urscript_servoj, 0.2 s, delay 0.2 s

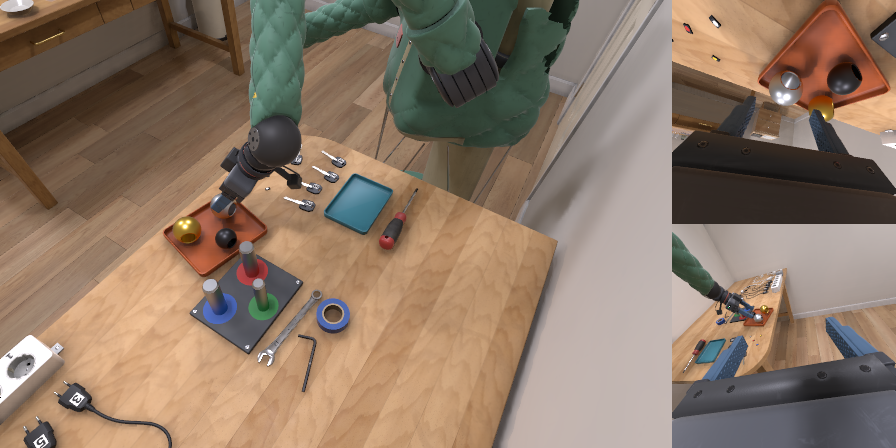R joints 49 29 -22 141 -115 73 21, 581 -29 272, 47 85 -24, 87 -50 -4, 110. L joints 143 -10 134 129 94 59 48, 618 468 86, 53 -23 -82, 40 92 0, 76. Torso joints 457. Camera 483 1029 694, -10 -60 -79, -99 11 4
servoj([0.8521, 0.5052, -0.3793, 2.4546, -2.0094, 1.2821, 0.3647]) # right
rq_move(0) # right
servoj([2.4916, -0.1681, 2.3380, 2.2580, 1.6357, 1.0314, 0.8416]) # left
rq_move(79) # left
set_torso([0.457])

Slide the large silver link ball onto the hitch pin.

servoj([0.8526, 0.5052, -0.3789, 2.4560, -2.0095, 1.2825, 0.3656]) # right
servoj([2.4278, -0.1393, 2.3893, 2.2445, 1.7268, 1.0076, 0.7794]) # left
